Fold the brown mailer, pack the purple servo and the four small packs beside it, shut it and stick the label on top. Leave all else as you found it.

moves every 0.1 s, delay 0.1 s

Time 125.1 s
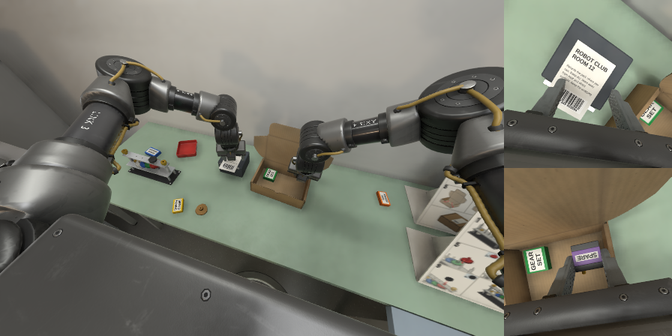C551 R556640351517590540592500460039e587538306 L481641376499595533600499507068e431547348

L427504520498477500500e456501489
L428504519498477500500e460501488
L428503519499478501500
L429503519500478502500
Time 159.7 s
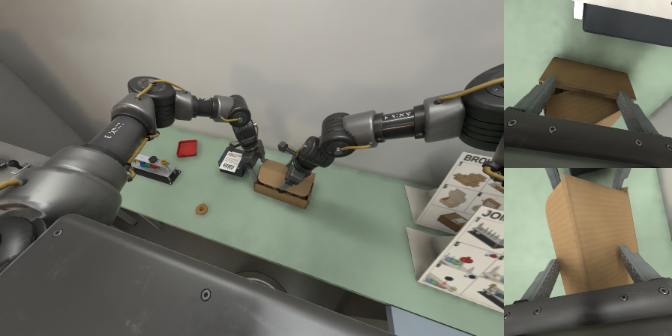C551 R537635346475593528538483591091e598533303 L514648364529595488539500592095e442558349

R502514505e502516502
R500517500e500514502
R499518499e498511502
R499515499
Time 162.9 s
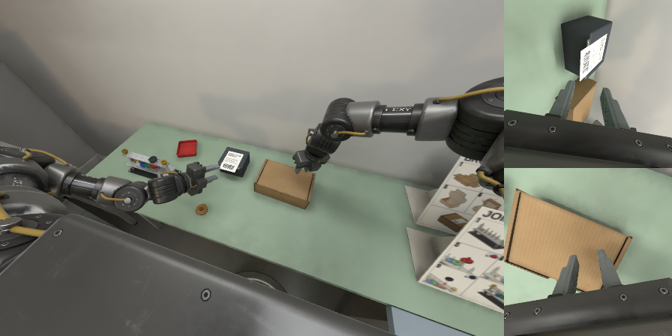C551 R555635353494597521598501521030e601539302 L470635352559546566526412538040e370577306

R524491511499537499500
R524491511500536499500
R517494507501525499500
hold
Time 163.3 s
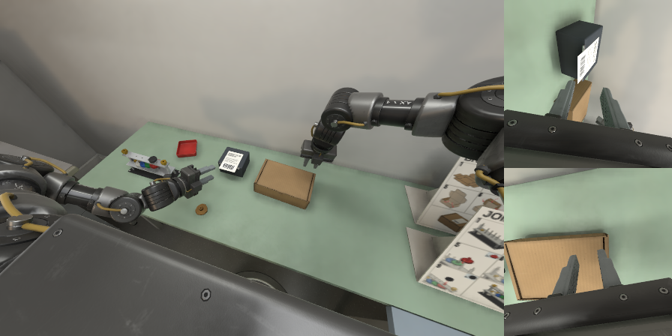C552 R565631357505598520595501470030e600539303 L466634351560537571524407528040e369579303

L500500499
hold
hold
hold
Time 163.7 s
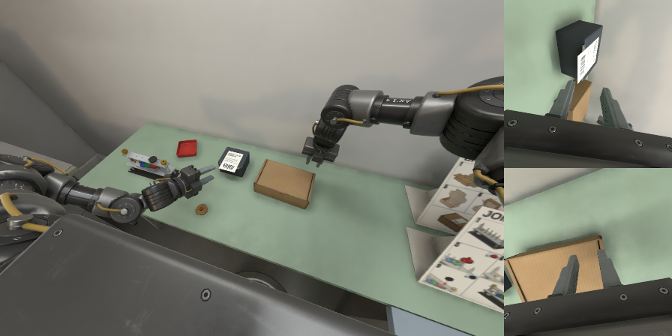C551 R567630358508598520592500461030e599539303 L466634351560537571524407528040e369579304

hold
R501499499
hold
R501499499
hold
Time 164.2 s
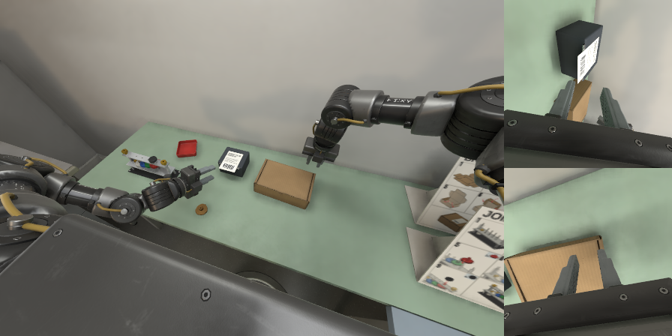C551 R567630358508598520592500461030e599539303 L466634351560537571524407528040e369579304

hold
hold
L509513511504500497500
L518526522507500494500
L522530526507500493500
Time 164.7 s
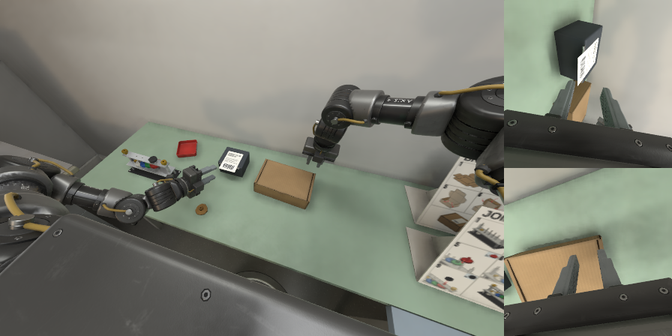C551 R567630358508598520592500461030e599539303 L468637354561533572522406525040e370581305

L520523525506500495500
L518515522504500497500
L515509517502500499460e518510512
L509504510
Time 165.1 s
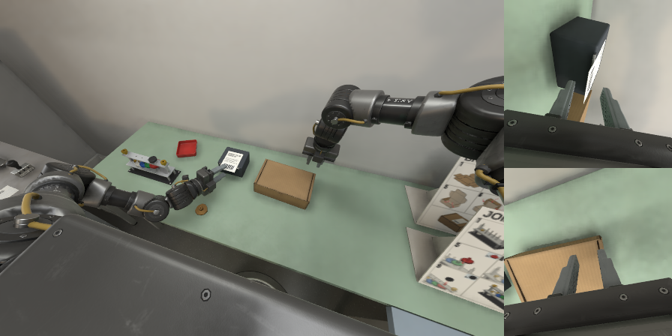C552 R567630358508598520592500461030e599539303 L476646364563524574516403518040e381594310

L504501504
hold
L500499500
hold
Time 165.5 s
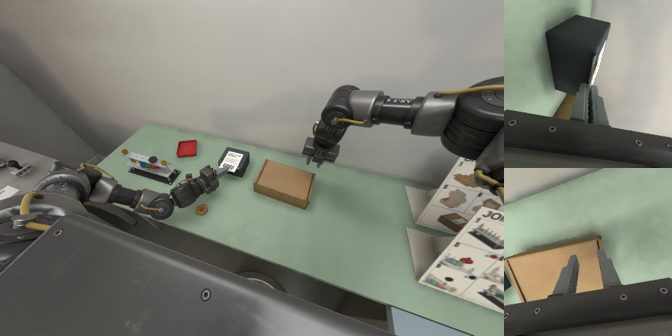C551 R567630358508598520592500461030e599539303 L478646366563523574514403517001e383595312

L499503499499500502500
L495499494
L491493489
L488484486
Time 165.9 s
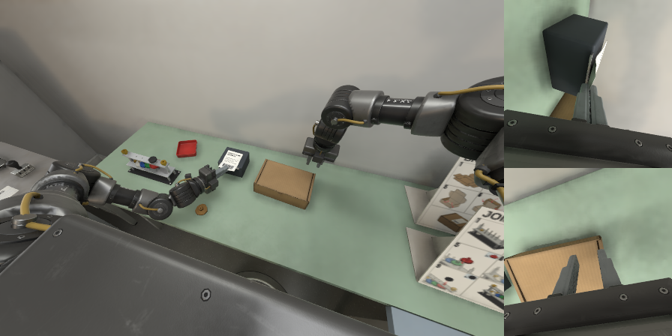C552 R567631357508598520592500461030e599539302 L476645365563523574514403518000e382594311

L490476487
L495473489
L501473490
L515477490500501500500
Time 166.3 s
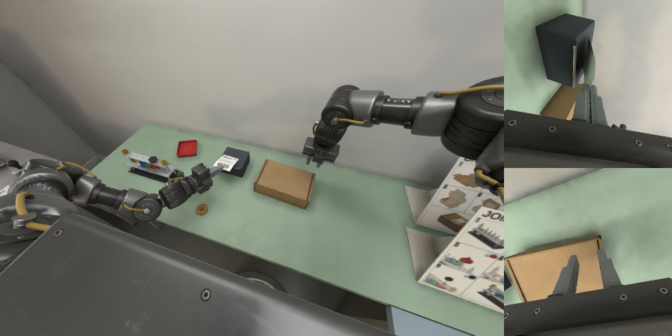C551 R567630358508598520592500461030e599539303 L473636360563524574516403518000e377589309

L531483489e515511511
L549492488500502500500e533527519
L562498486500502500500e547538521
L569502486500503500500e557544518
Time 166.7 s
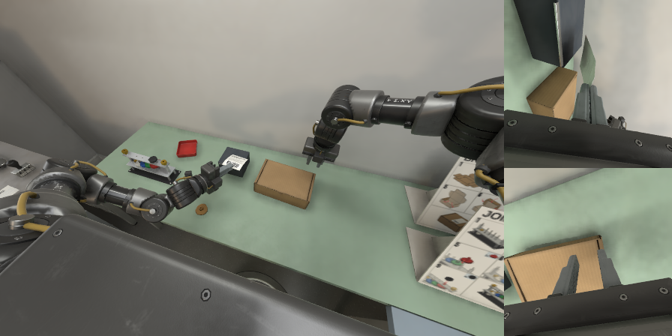C551 R567630358508598520592500461030e600538303 L488630355564524573516403518000e382592312

L570502486e562543514
L570502485500502500500e566540510
L570502484500502500500e568535506
L569503485500503500500e568529503
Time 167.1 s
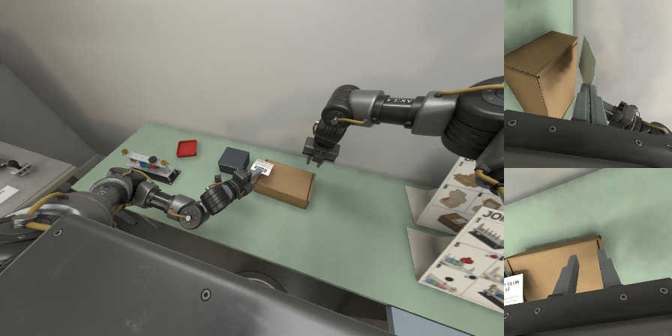C551 R567630358508598520592500461030e599539303 L516631349566524571517403518000e407609318

L566502487e564523500
L543500491e542513499
hold
L500500499
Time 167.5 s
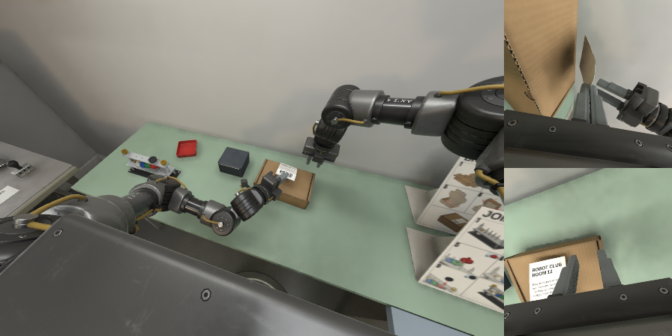C552 R567630358508598520592500461030e599539303 L538632345568524569517403517000e430619318

hold
hold
hold
R483506507 L501508500
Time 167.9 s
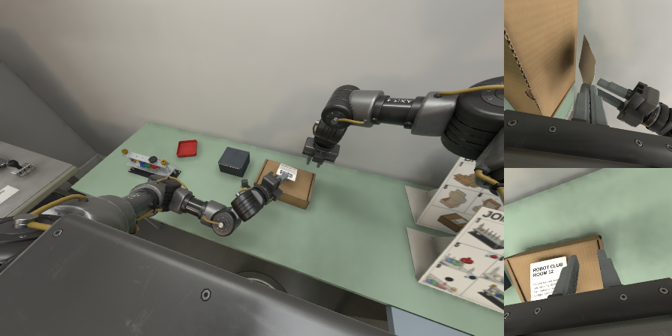C552 R567630358508598520592500461030e599539303 L538632344568524569517403517000e431619318

R464511514 L500517500
R453514517 L498522499
R456516517 L496521498
R468525512500500500500 L498519496500501500500
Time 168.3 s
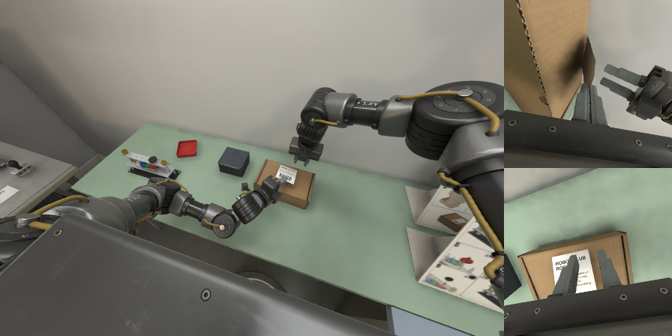C552 R554635363508598519592500461030e588543306 L538638344568524569517403517000e431620317

R481532507 L500517495
R493528502 L500511496
R498518501
R500511500
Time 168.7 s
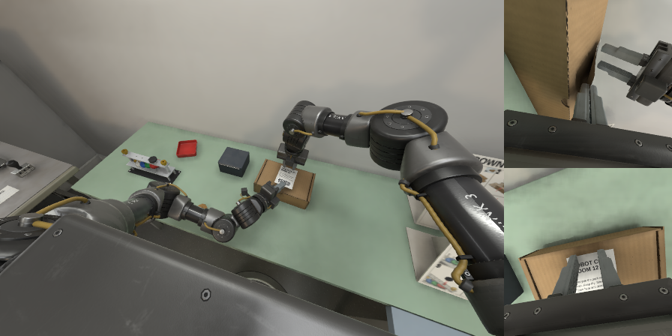C552 R546645366508598519592500461030e575552309 L537644343569524569517403517000e430622314

R500510500 L500499500500500500513
R500508499 L500498500
L499496499
R501507500
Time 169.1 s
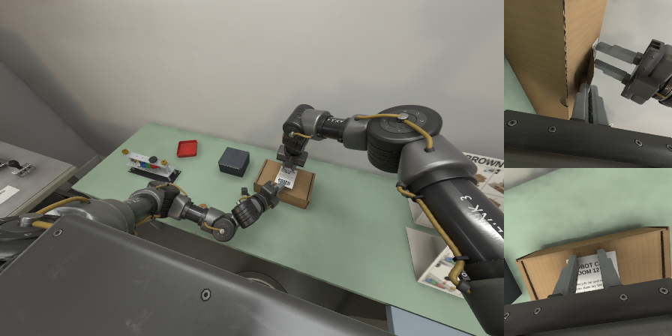C551 R546647366508598520592501461030e575554309 L537644343569524569517403517010e430622315

L498499497
L493500485e499507492
L488501471e497514482
L487508468e495517477
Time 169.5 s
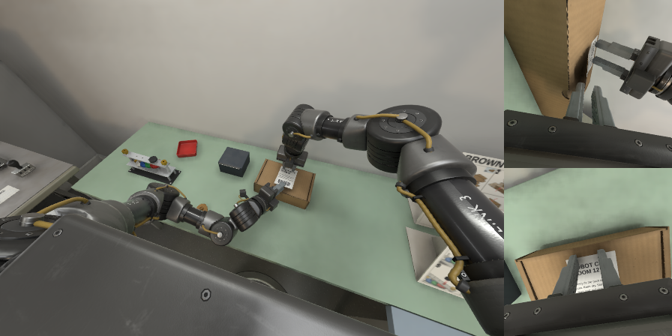C551 R546647366508598520592500461030e575554309 L536643341569524569517403517013e429623314

L490516476e496515478
Re498500500 L498523494e499506490
R500507499 L504525509e503500500
R497507493 L505518511e503498504
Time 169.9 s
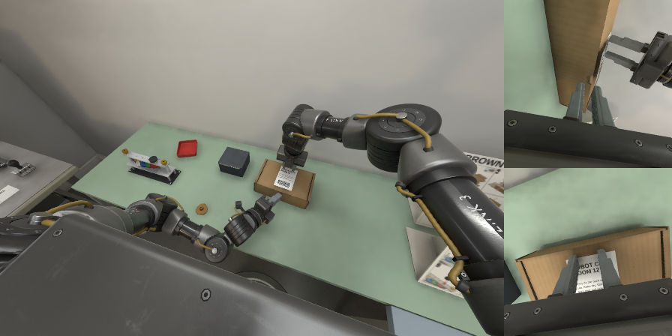C551 R547647366508598520592500461030e575554309 L532649332568524569517403517013e428628307

R494507485 L502508506
R492508479
R491508477
R490508476
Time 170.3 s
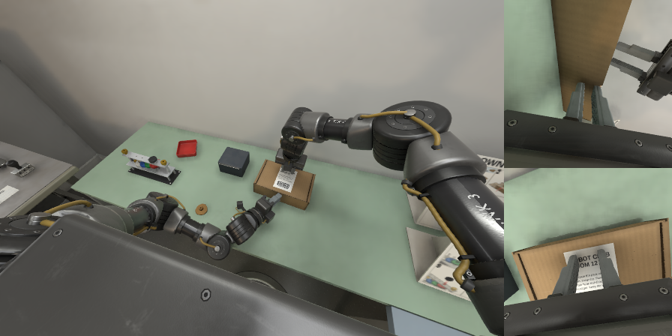C551 R545647361509597521592500461030e577552309 L533652333569524569517403517013e428628307

R490508476
R490508477
R491508477
R491508477
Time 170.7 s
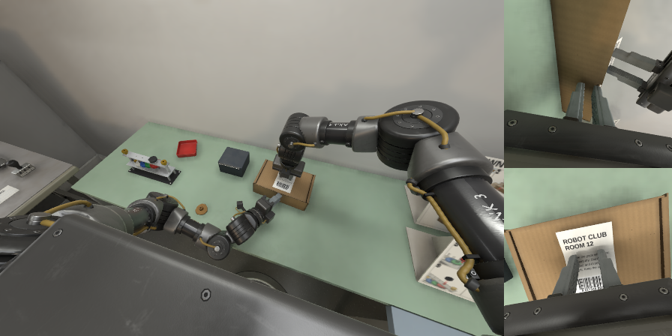C551 R541647353509597521592500461030e579552309 L533652333569524569517403517013e428628307

R491508476
R490509476
R491509478
R493508483
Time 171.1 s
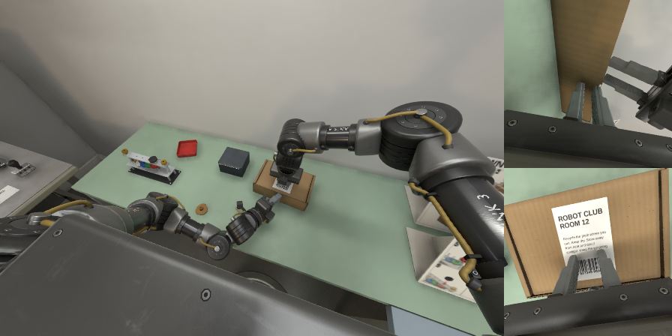C551 R538648346509597521592500461030e580552309 L533652333569524569517403517013e428628307

hold
hold
hold
R500494498 L492491494500499500540
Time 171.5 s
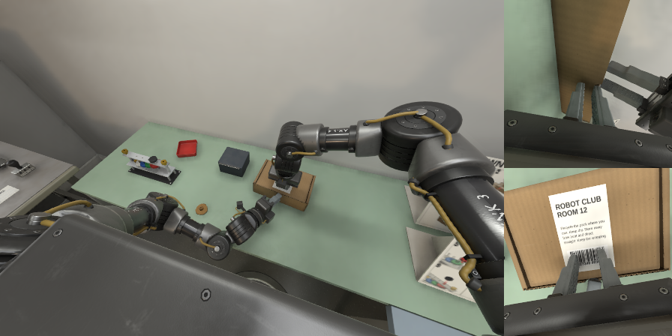C551 R537648343509597521592500461030e580552309 L533652333569524569517403517013e428628307

R502481497498500501540 L482480488500499500540
R510468497497501501540 L471470493500500500540
R518465491496500502540 L464464506500500500540
R528465487494500502540e533469491 L460460516500500500540e460471518
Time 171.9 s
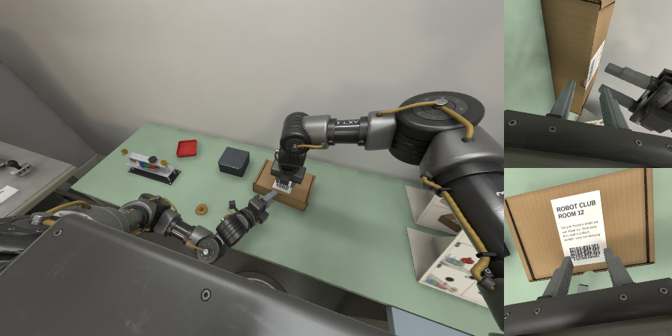C551 R539639341508598518592500461056e583547308 L524643331568524569517403517046e422628305

R534468485493500503527e534462487 L460460519500500500537e459466519
R537468483492500503500e536463484 L460460520e456462517
R537467482492500503500 L461463518e457460514
R536466481492500503500 L475476511
